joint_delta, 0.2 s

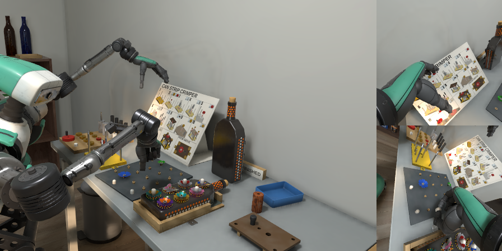R joints 128 64 -88 104 121 -72 -34, 537 -174 94, 0 1 -100, 26 97 1, 1, tips 17 34 106, 18 57 108, 6 43 68, -10 41 61, -22 40 56. L joints 141 55 -81 80 92 -75 35, 666 265 296, 20 -31 -93, -98 -4 -19, 96, tips 15 12 123, 21 -106 124, 4 -106 125, -13 -107 122, -28 -104 102. Torso joints 75. Base. Camera 354 -1146 555, 31 90 -30, 95 -31 4

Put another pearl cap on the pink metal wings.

R500488486401519464417499t500500499i500498499m500500500r500500500l500500500 L498500499500500502500500 T501 B500500500
